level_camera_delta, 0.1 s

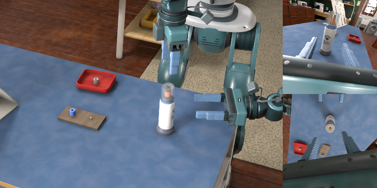R 84 679 1008, 0 100 0, 24 0 -97, 60. L 174 822 1006, -100 1 2, 2 1 100, 64. Camera 913, 1 61 79, 100 -2 0

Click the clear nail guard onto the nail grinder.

done
